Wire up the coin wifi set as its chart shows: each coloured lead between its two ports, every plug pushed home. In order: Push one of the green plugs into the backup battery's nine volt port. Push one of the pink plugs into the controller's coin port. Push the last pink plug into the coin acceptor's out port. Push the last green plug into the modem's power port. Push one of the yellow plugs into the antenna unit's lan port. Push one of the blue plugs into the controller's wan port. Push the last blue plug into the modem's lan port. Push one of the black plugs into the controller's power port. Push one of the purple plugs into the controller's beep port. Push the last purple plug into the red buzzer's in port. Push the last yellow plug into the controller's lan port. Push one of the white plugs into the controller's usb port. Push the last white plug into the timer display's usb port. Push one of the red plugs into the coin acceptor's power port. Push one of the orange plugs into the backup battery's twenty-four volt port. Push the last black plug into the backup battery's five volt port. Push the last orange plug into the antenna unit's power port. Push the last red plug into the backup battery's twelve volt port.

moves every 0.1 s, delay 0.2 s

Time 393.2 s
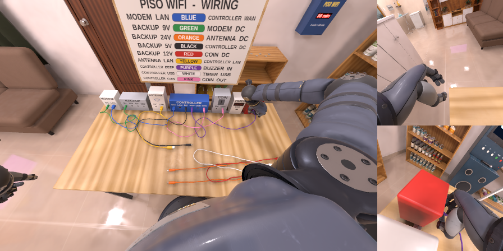C554 R605647379502599517599500488000t513537605i519556608m507545562r490543556l478542551e612556317 L366612277489593534595500532022t514472624i523435625m507434625r490460566l478461559e368551196 E474554

R496499508
R496500508
R497500508
R498500508
hold
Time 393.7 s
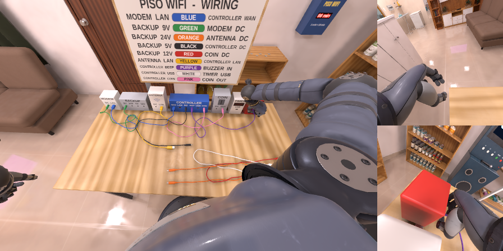C554 R605647379502599517599500488000t513537605i519556608m507545562r490543556l478542551e611556317 L366612277489593534595500532022t514472624i523435625m507434625r490460566l478461559e368551196 E474554

R498499508
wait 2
R498499505t503509495i502490494
R498499502t501500500i500499500
Rt500498500i500501500
Rt500497500i500502500
R498496501t500496500i500502499
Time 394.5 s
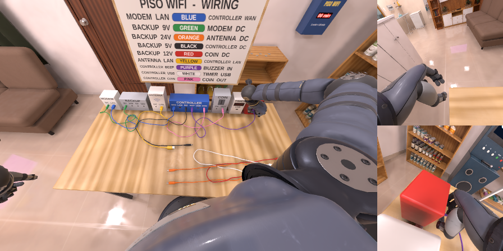C554 R605647378502599517599500488000t513536605i518557608m507545562r490543556l478542551e612556316 L366612277489593534595500532022t514472624i523435625m507434625r490460566l478461559e368551196 E474554

R498491498t500493502i499508499m500499503r500499502l500499501
R498482491t502495501i499508498m500499506r500498506l501497503 L500500500
R497474484t503497500i499506499r500499504l500499504
R493472475t503499500i500501500m500500506r500497504l500499503
R490475469t502500500m500500506r500498504l500501504
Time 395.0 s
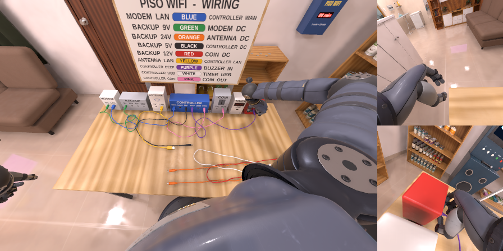C554 R604642376502599517599500489012t514528606i517567607m507544567r490542560l478540553e616554311 L366612277489594534595500532022t514472624i523435625m507434625r490460566l478461559e368551195 E474554

R490482472r500499505l501499504
R492489481i500499500l501499504
R496496490m499500501
hold
Rm500500501
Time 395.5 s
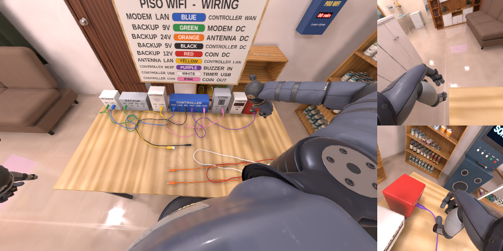C554 R599631364502598517599500489012t517528606i517566608m507544573r490540566l479539559e621552304 L366612277489593534595500532022t514472624i523435625m507434625r490460566l478461559e368551196 E474554

hold
hold
Rt501497504i500504506m500500504
Rt501487514i500516515m499501519
Rt501474518i502530517m498528544
Rt499469512i503530509m500554544
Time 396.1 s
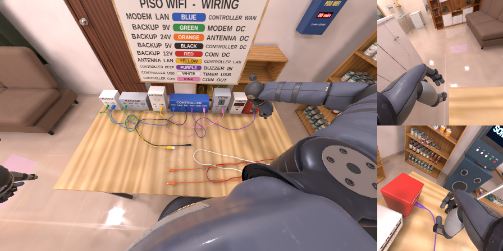C554 R599632364502599517599500489015t517526609i517569612m506543577r490540566l479539559e621552304 L366612277489593534595500532022t514472624i523435625m507434625r490460566l478461559e368551196 E474554

Rt500474503i506520501m501553527
Rt498486499i505509498m502536506
Rt498493499m501516500
hold
hold
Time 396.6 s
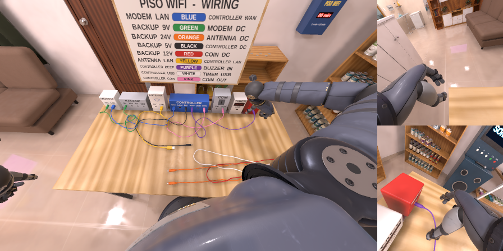C554 R599632364502599517599500489096t517491624i522604625m506599626r490540566l479539559e621552304 L366612277489593534595500532022t514472624i523435625m507434625r490460566l478461559e368551196 E474554

hold
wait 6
R492500497500503500500t500510501i500491501m500495500
R482500494500506500500t500517501i500484501m500488500
R468499491499511500500i500485501m500488500
R457499487499515500500t499513500i500487500m500488500e478499530
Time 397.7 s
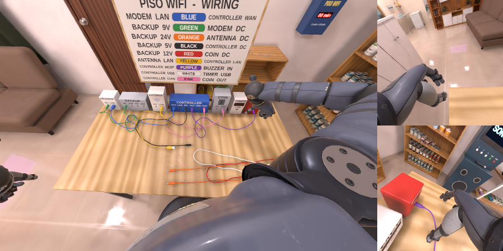C554 R598632363502599517599500487096t516491624i524603625m506605625r490540566l479539559e621552305 L366612277489593534595500532022t514472624i523435625m507434625r490460566l478461559e368551196 E474554

R449500485499517500500t499515500i500488500m500488500e471499534
R446499484499519501500t500515500i500488500m500488500e467501534
R445500484499519501500t500513500i500488500m500488500e464502533
R446500484499519501500t500509500i500488500m500488500
R446499483499519501500t500507500i500495500m500488500
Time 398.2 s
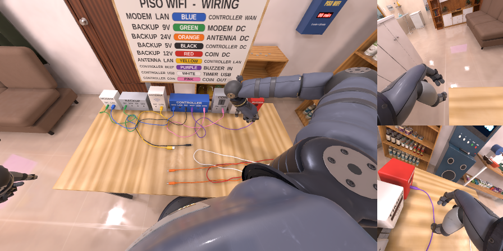C554 R576631357506599515592500461051t515516624i524579625m506584625r490540566l479539559e609553320 L366612277489593534595500532022t514472624i523435625m507434625r490460566l478461559e368551195 E474554

R446500483499519501500t500502500i500495500m500493500
R445500483499519501500t500503500m500495500
R445500483499519501500m500498499
R446499484499519501500t501510498i500495499m500495498r500500498l500501498
R446500484499519501500t500502500i500498500m500498500r500500499l500501500e463505513
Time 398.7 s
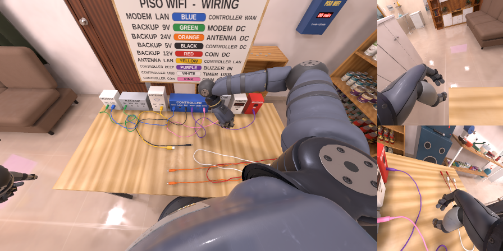C554 R547631348510599511574501432028t515525624i524568625m506569625r490540566l479539559e589556333 L366612277489594534595500532022t514472624i523435625m507434625r490460566l478461559e368551196 E474554

R446500484499520501500t500498500i500501500r500500501l500500501
R446499484499519502500m500501501r500500501
R446500483499519502500
R446500483500519501500
R446500484500519501500
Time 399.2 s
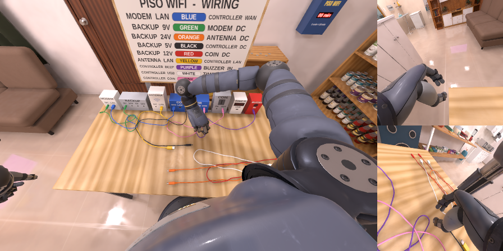C554 R518631340512599506546500411024t515528624i524566625m506567625r490540566l478539560e569560340 L366612277489594534595500532022t514472624i523435625m507434625r490460566l478461559e368551196 E474554

R446500484500519502500
R447501484500519502500
R449504485500518502500
R454512486500517502500
R461519488500514502500
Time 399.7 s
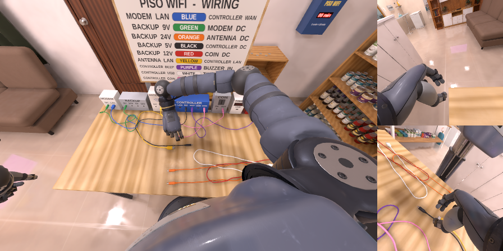C554 R490631331512599502513500401025t515527624i524567625m506567625r490540566l478539560e551564342 L366612277489594534595500532022t514472624i523435625m507434625r490460566l478461559e368551196 E474554

R472519492500510501500
R483516496501506501500
R493510499501503501500
hold
hold
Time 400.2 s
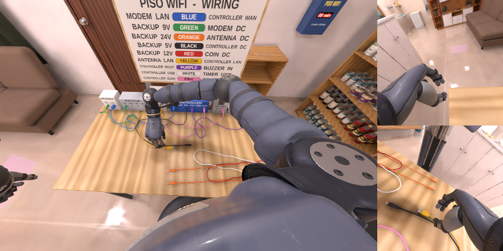C554 R472638326512599499491500400025t515527624i524567625m506567625r490540566l478539560e539571339 L366612277489594534595500532022t514472624i523435625m507434625r490460566l478461559e369551196 E474554

hold
hold
R506505499500498500500t500497500i500503500m500503500
R512511498500497500500
R517517497500496500500
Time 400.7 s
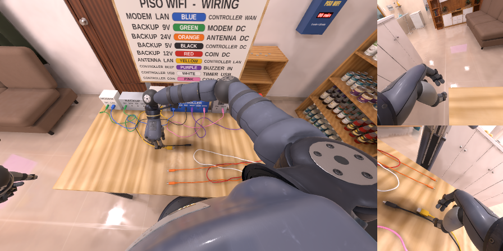C554 R472640326511599499491500400026t515526624i524567625m506568625r490540566l478539560e539571339 L366612277489593534595500532022t514472624i523435625m507434625r490460566l478461559e369551196 E474554

R517519497500496500500
R511518498500497500500
R504515499
R500512499
R500509500
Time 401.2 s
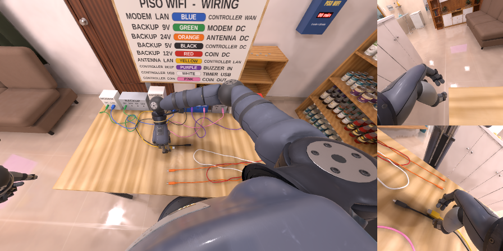C554 R478648325511599500497500400031t515524624i524570625m506570625r490540566l478539560e542575339 L366612277489593534595500532022t514472624i523435625m507434625r490460566l478461559e368551195 E474554

R500505501
hold
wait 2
Rt500504500i500495500m500495500
hold
Rt500504500i500495500m500495500
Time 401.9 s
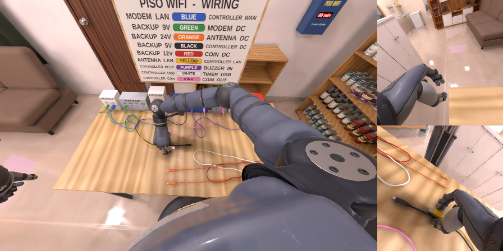C554 R478652325511599500497500400031t515524624i524570625m506570625r490540566l478539560e542577338 L366612277489593534595500532022t514472624i523435625m507434625r490460566l478461559e368551196 E474554

Rt500504500i500495500m500495500
Ri500495500m500495500
Rt500503500i500495500m500495500
Rt500503500i500495500m500495500
Rt500504500i500495500m500495500
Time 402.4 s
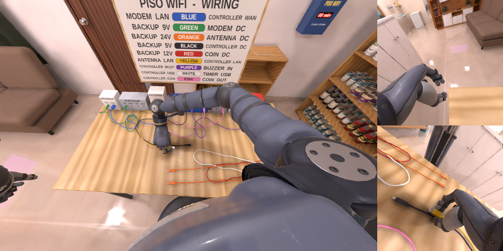C554 R478652325511599500497500400016t515530624i524561625m506561625r490540566l478539560e542577338 L366612277489593534595500532022t514472624i523435625m507434625r490460566l478461559e368551196 E474554

Rt500502500i500500499m500500499
Rt500507498i499496498m500496498l500500499
Rt501513497i499493498m499493497r500500497l501500497
Rt501517495i498491498m499491497
Rr500500497l501501497
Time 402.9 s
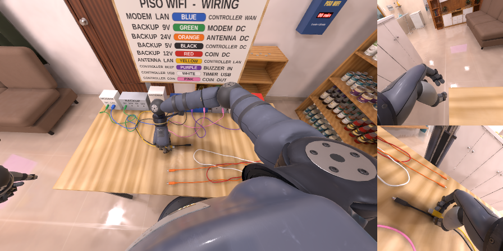C554 R478651325511599500497500400013t515530625i524559625m507559625r490540566l478539560e542577338 L366612277489593534595500532022t514472624i523435625m507434625r490460566l478461559e368551196 E474554

Rr500500497l501500497
Rr500500497l500500498
Rr500500497l500500498
hold
Rt502514496m500493497l500500499
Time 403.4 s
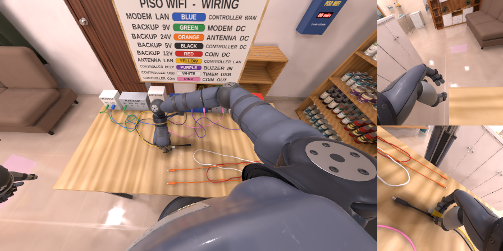C554 R478652325511599500497500400011t515531624i523558626m506557626r490540560l479539555e542577338 L366612277489593534595500532022t514472624i523435625m507434625r490460566l478461559e368551196 E474554

Rt501508498i500498499m500499499r500500502l500500502
Rt500501499i500504499m500505499r500499503
Rt500498500i500506500m500506500r500501505l500499505
Ri500506500m500506500
Rm500503500r500501503l500500502
Ri500501500m500501500l500500501
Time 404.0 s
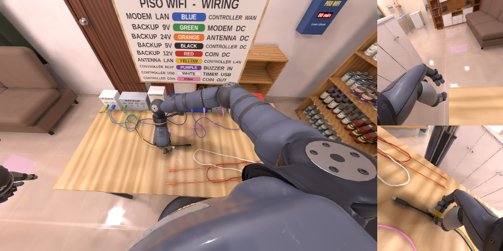C554 R478652325511599500497500400017t515531624i523562625m506563625r490540564l478539558e542577338 L366612277489593534595500532022t514472624i523435625m507434625r490460566l478461559e368551195 E474554

R500501499
R500502500
hold
R501501500
Rm500499500
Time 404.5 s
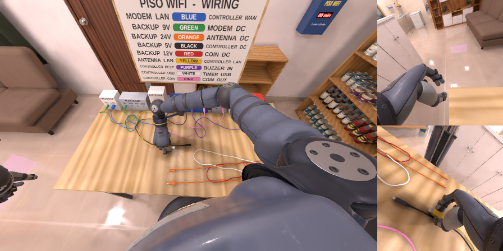C554 R478652325511599500497500400020t515530624i523565626m506565625r490540566l478539559e542577338 L366612277489593534595500532022t514472624i523435625m507434625r490460566l478461559e368551196 E474554

hold
hold
Rt500505500i500495500m500495500
hold
Rt500505500i500494500m500495500
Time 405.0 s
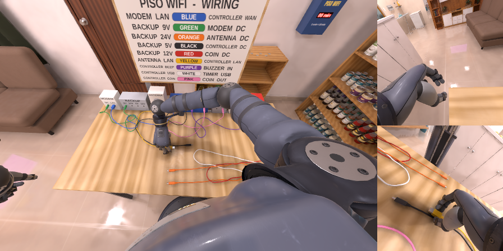C554 R478652325511599500497500400020t515529624i523564626m506564625r490540566l478539559e542577338 L366612277489593534595500532022t514472624i523435625m507434625r490460566l478461559e368551196 E474554

Rt500501500i500499500m501500500
Rt501508498i500496499m500497499
Rt502514496i499493498m500494498r500500497l501501498
Rt502517495i499491497m499492497l501501497
hold
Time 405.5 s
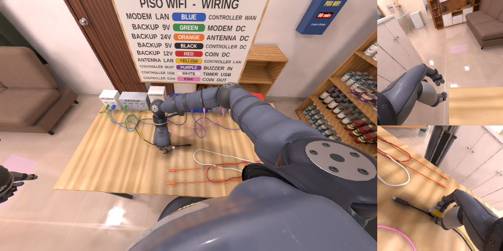C554 R478652325511599500497500400013t515532625i524560626m507560625r490540566l478539559e542577338 L366612277489593534595500532022t514472624i523435625m507434625r490460566l478461559e368551196 E474554

Rr500500497l501500498
Rl500500498
Rr499500497l500500498
hold
Rr500501497l500501498
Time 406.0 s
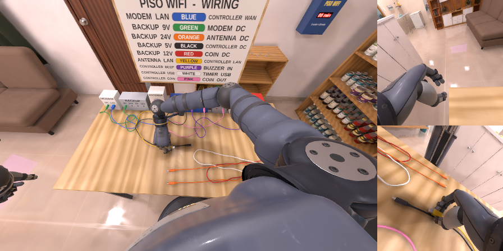C554 R478652325511599500497500400011t515533625i524559626m506559625r491540561l479540556e542577338 L366612277489593534595500532022t514472624i523435625m507434625r490460566l478461559e368551196 E474554

R500498500t503524491i498488496m499489495l500501498
R500495500t504530488i497486495m499487494r500501498l500501498
R500488501500499500500t504530487i497485494r500501498l500501498
R500480502500498500500m500486493
R501473504500494500500r500501499
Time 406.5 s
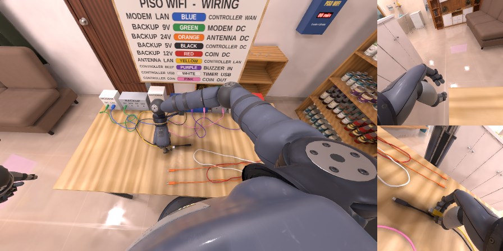C554 R478651325511599500497500400010t515534625i524559626m506559625r490541558l478541552e542576338 L366612277489594534595500532022t514472624i523435625m507434625r490460566l478461559e368551195 E474554

R502470507500490499500
R503470510500486498500
R504472513500483497500
R504478514500481497500
R504486514500481498500
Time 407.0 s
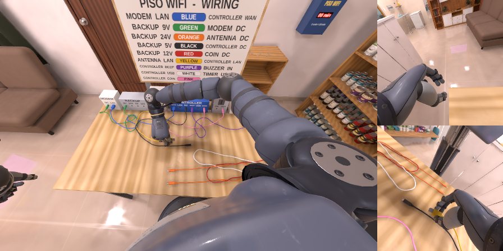C554 R480635329513599503517500402010t515534625i525559626m508559625r490542556l478541551e540567340 L366612277489593534595500532022t514472624i523435625m507434625r490460566l478461559e368551196 E474554

R504494513501481498500
R505498513501481497500
R505499513501481497500e486488498
R504500514501481498500e485483499
R504500514502481498500e489485498
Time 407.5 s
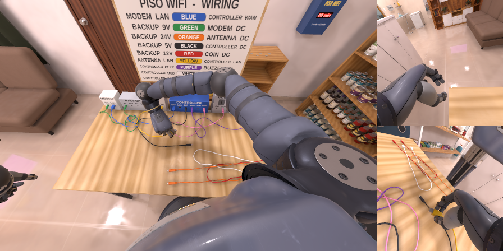C554 R482631337515599508550500414010t515534625i525559626m508559625r490542556l478541551e532563340 L366612277489594534595500532022t514472624i523435625m507434625r490460566l478461559e368551195 E474554

R505500513502481498500e491491498
R505500514502481498500
R505501513502481499500
R505500513502481499500
R505499514502482499500
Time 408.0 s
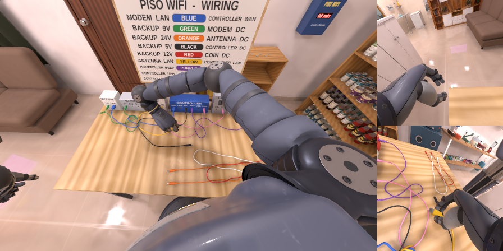C554 R485632344513598516577500436010t515534625i525559626m508559625r490542556l478541551e528558339 L366613277489594534595500532022t514472624i523435625m507434625r490460566l478461559e368551196 E474554

R505499514502482499500
R506500513502481499500
R506500513502481499500
R506500514503481499500
R505500514503482499500
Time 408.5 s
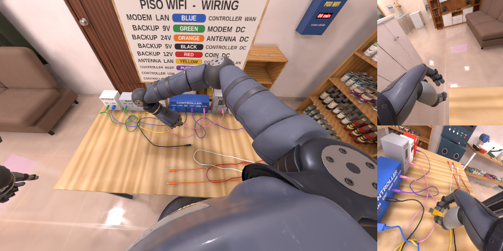C554 R487632351509597522593500463010t515534625i525559626m508559625r490542556l478541551e528556340 L366613277489593534595500532022t514472624i523435625m507434625r490460566l478461559e368551196 E474554

R505501515502483499500
R504503518501487500500
R503506520501492500500
R503507519501496500500
R502506515
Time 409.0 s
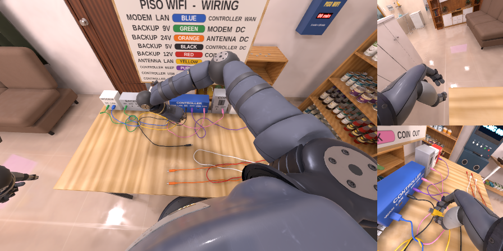C554 R490633361502596528600500492010t515534625i525559626m508559625r490542556l478541551e531553341 L366613277489593534595500532022t514472624i523435625m507434625r490460566l478461559e368551196 E474554

R501503509
hold
R500500501
hold
R500500500500499500500
hold
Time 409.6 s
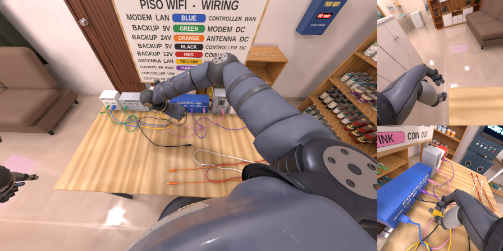C554 R490635366502596528600500493010t515534625i525559626m508559625r490542556l478541551e531554340 L366613277489593534595500532022t514472624i523435625m507434625r490460566l478461559e368551196 E474554

hold
hold
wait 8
R500501507498501500500 Le500505498
R500503515495501500500
R501505521492501500500
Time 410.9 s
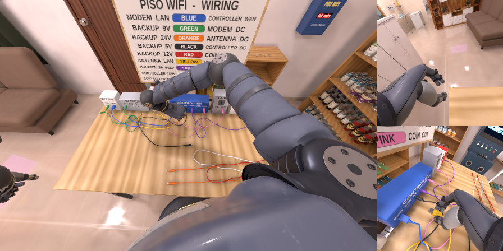C554 R490635365502596528600500494010t515534625i525559626m508559625r490542556l478541551e531553340 L366613277489593534595500532022t514472624i523435625m507434625r490460566l478461559e368551196 E474554

R501507524491501500500
R502513522492501500500
R501517518494501500500
R500514515496501500500
R500508512498500500500
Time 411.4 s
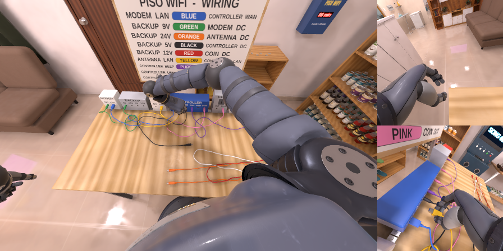C554 R491637375502599515600499492010t515534625i525559626m508559625r490542556l478541551e528557339 L366611277489593534595500532022t514472624i523435625m507434625r490460566l478461559e368551195 E474554

R501504510499500500500
R501501508
R501500507
R500500506
R500500506
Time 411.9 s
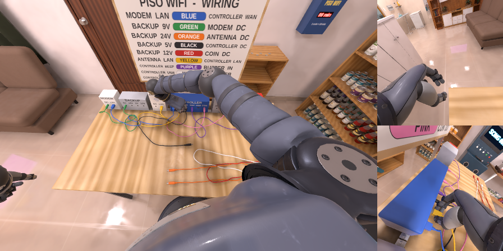C554 R491642382502599510600499491010t515534625i525559626m508559625r490542556l478541551e523562337 L366612277489593534595500532022t514472624i523435625m507434625r490460566l478461559e368551195 E474554

R500500505
R500499504501500500500
hold
hold
hold
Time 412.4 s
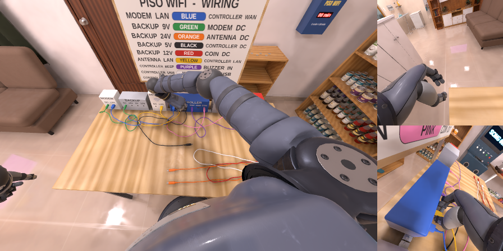C554 R491642384502599510600498491010t514534624i524559626m508559625r490542556l478541551e522563337 L366612277489593534595500532022t514472624i523435625m507434625r490460566l478461559e368551196 E474554

R499499505502500500500
R499499507503500500500
R499499507503500500500
R499499508504500500500
R498499509504499500500
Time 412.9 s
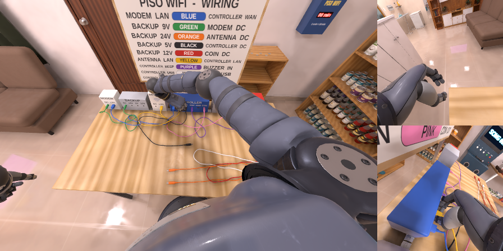C554 R491642385503599512600498491010t514534624i524559626m508559625r490542556l478541551e521563337 L366611277489593534595500532022t514472624i523435625m507434625r490460566l478461559e368551196 E474554

R498499510
R499499510503500500500t507529488r499501499
R499500510
R499500510503500501500t506528488
R500499508
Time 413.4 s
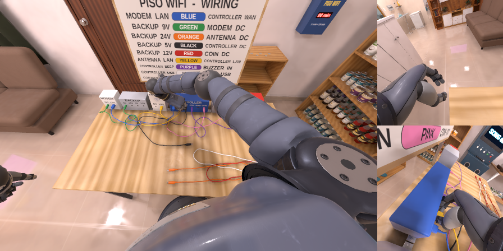C554 R491642386504599516600498491010t513535624i524559626m508560625r490543556l478542551e520564337 L366611277489593534595500532022t514472624i523435625m507434625r490460566l478461559e368551196 E474554

hold
R499499508502499500500
hold
hold
R499499504t503515495i499492497m499493497
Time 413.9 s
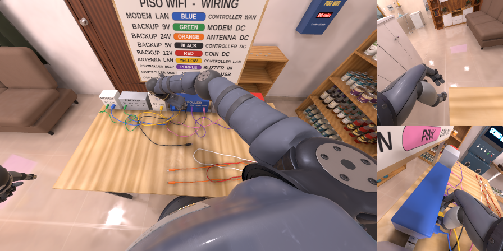C554 R491642387504598517600498491010t513535624i524559626m508560625r490543556l478542551e520564337 L366611277489593534595500532022t514472624i523435625m507434625r490460566l478461559e368551196 E474554

R499499501t500501500i500499500m500499500
R499499501t500499500i500501500m500501500
R499498501t500497500i500502500m500502500
R499496500t500497499i500504499m500503499
R500492499500500500500t501494499i500505499m500505499r500499502l500499501
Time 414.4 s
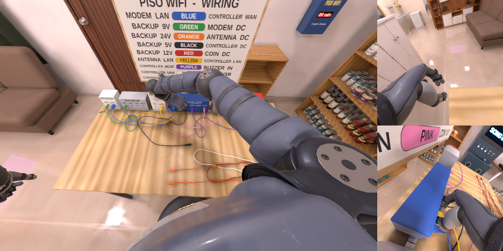C554 R491642386503598518600498491014t513533624i524562626m508562626r490543556l478542551e522563337 L366612277489593534595500532022t514472624i523435625m507434625r490460566l478461559e368551195 E474554

R500485496t501496500i500505499m499505499r501497503l501497503
R501480491t502497500i500503500m499501500r500498506l501498505
R502477483500500501500i500500501r500499504l501499503
R502477474t501500500i500499500l500500502
R503480468500500501500r500500502l500501503
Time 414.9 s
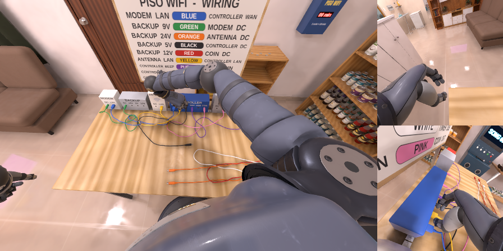C554 R491635383503598518600498491024t514527624i524567625m507567625r490540560l479539555e525558338 L366612277489594534595500532022t514472624i523435625m507434625r490460566l478461559e368551195 E474554

R503485466i500499500
R502491472m499500500r500500502
R501495481r500500502l500500501
R501498491499500501500r500500502
Rr500500502
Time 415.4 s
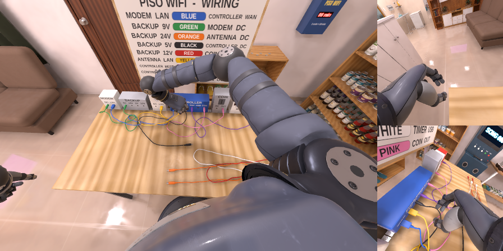C554 R492626368502598519600500491023t515528624i524566626m506566625r490540563l478540558e534550341 L366612277489593534595500532022t514472624i523435625m507434625r490460566l478461559e368551195 E474554

Rl501499501
Rr500500501
B500500499
B500500489
B500500472
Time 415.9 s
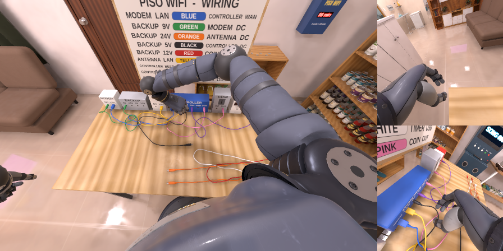C554 R492626367501598518600501491023t515528624i524566626m506566625r490540566l479539560e535549341 L366612277489593534595500532022t514472624i523435625m507434625r490460566l478461559e368551195 E474554

R502501500 B500500454
R503501501500501500500 L502499502 B500500443
L502499502 B500500439
B500500443
B500500455
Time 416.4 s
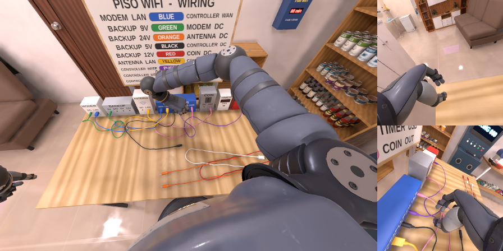C554 R492626367501598518600500490023t515528624i524566626m506566625r490540566l479539560e532549342 L366612277489593534595500532022t514472624i523435625m507434625r490460566l478461559e369551192 E474554

B500500473
hold
R498499499 L499500498
hold
hold
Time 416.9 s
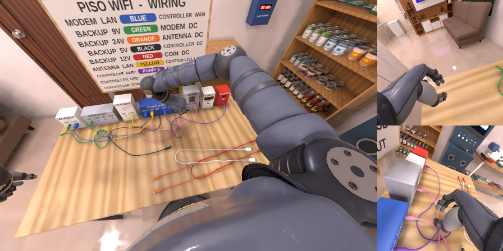C554 R492626367501598518600501491023t515528624i524566626m506566625r490540566l479539560e535549341 L366611277489594533595500532022t514472624i523435625m507434625r490460566l478461559e368551196 E474554

hold
R501501500500499500500
R500500500 L500500500
hold
hold
